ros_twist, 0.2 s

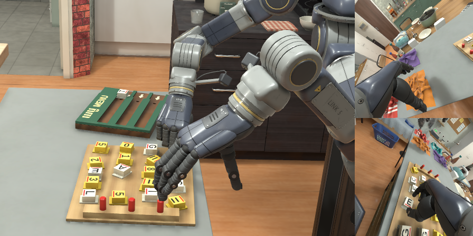R 379 75 50, -1 1 -100, 34 94 1, 21, tips 15 22 124, 15 72 125, 7 44 74, -10 40 66, -21 39 59. L 428 549 248, 0 0 -100, -100 0 0, 96, tips 15 12 123, 21 -106 124, 4 -106 125, -13 -107 122, -28 -104 102. Base. Camera 596 1319 716, -15 -90 -41, -99 14 5

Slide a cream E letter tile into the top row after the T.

right_twist: {linear: {x: -0.001, y: 0.004, z: -0.048}, angular: {x: 0.00, y: -0.06, z: 0.04}}
right_gripper: {position: 0.021}
right_thumb: {thumb_x: 0.000, thumb_y: 0.000, thumb_z: 0.000}
right_index: {index_x: 0.000, index_y: 0.000, index_z: 0.000}
right_middle: {middle_x: 0.000, middle_y: 0.000, middle_z: 0.000}
right_ring: {ring_x: 0.000, ring_y: 0.000, ring_z: 0.000}
right_little: {little_x: 0.000, little_y: 0.000, little_z: 0.000}
left_twist: {linear: {x: 0.000, y: 0.000, z: 0.000}, angular: {x: 0.00, y: 0.00, z: 0.00}}
left_gripper: {position: 0.096}
left_thumb: {thumb_x: 0.000, thumb_y: 0.000, thumb_z: 0.000}
left_index: {index_x: 0.000, index_y: 0.000, index_z: 0.000}
left_middle: {middle_x: 0.000, middle_y: 0.000, middle_z: 0.000}
left_ring: {ring_x: 0.000, ring_y: 0.000, ring_z: 0.000}
left_little: {little_x: 0.000, little_y: 0.000, little_z: 0.000}
cmd_vel: {linear: {x: 0.000, y: 0.000}, angular: {z: 0.00}}
